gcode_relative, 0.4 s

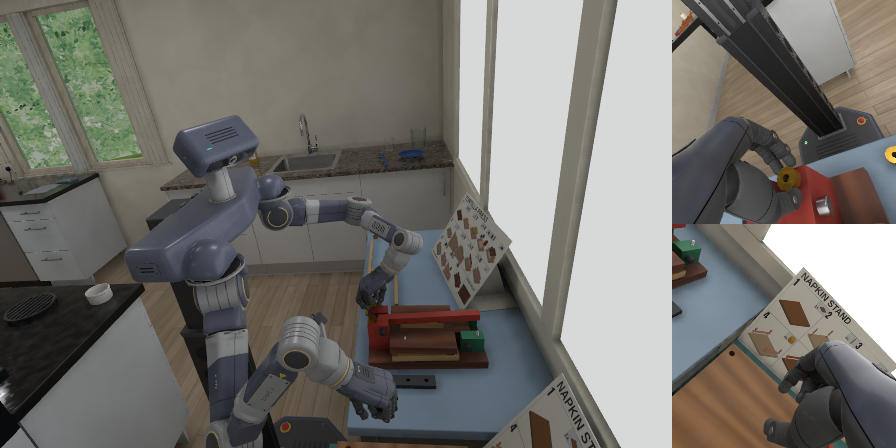R 414 -360 242, 0 0 -100, 99 17 0, 18, tips 15 24 125, 16 69 125, 7 44 74, -10 40 66, -22 39 59. L 380 93 143, 0 0 -100, 97 25 0, 22, tips 15 -30 125, 24 -67 126, 6 -67 125, -9 -40 58, -21 -40 53. Base. Camera 486 -847 887, -18 88 -43, 98 13 -13

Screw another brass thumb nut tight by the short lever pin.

T1 G91 G1 X-0.2 Y0.6 Z0.3 A0.0 B0.0 C0.0 S17.7
T2 G91 G1 X-0.1 Y0.0 Z0.5 A-0.3 B-0.2 C2.5 S23.4
T2 M100 (middle) 0.0 1.5 0.1
